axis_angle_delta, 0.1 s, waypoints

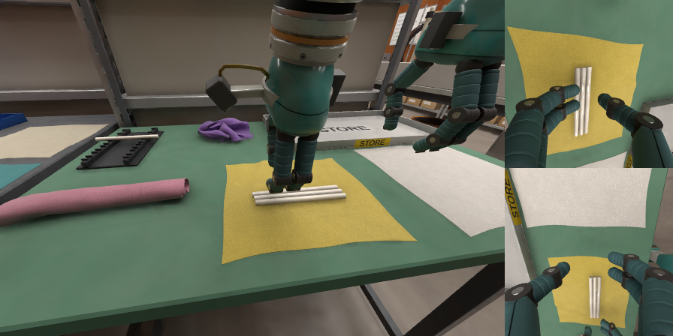R 417 -283 109, 9 0 -100, -100 -1 -9, 50, tips 0 -34 145, 12 33 147, -12 34 147. L 410 -82 65, 30 0 -95, 95 -2 30, 23, tips 0 20 145, 12 -20 146, -12 -19 147. Base. Head -9 31. Camera 197 -13 201, 84 -13 -52, -15 -99 0

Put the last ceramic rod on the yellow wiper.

right position: 0.1 0.1 0.0; thumb: 0.0 0.0 0.0; index: 0.0 0.0 0.0; middle: 0.0 -0.1 0.0
left position: 3.3 6.2 0.8; rotation: -0.68 0.33 0.66 0.8; gripper: 2.3; thumb: 0.0 0.0 0.0; index: 0.0 0.0 0.0; middle: 0.0 0.0 0.0
base: 0.0 0.0 0.0
head: 0.1 -0.5
